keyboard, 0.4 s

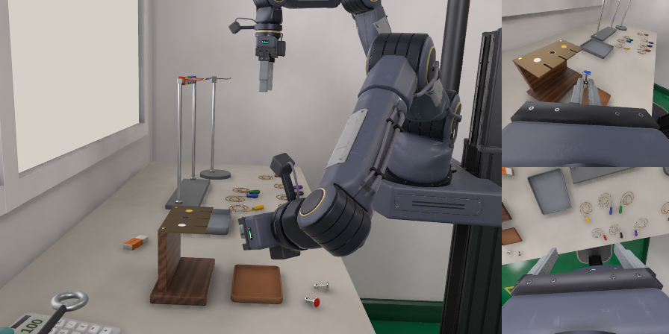R 40 32 1209, 0 100 0, 13 0 99, 110. L 9 254 728, -44 36 82, 87 -4 49, 7. Camera 366, 1 20 98, 100 -4 0

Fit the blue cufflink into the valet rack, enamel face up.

L> a15 f4 s9 i6 q15 j4 x7
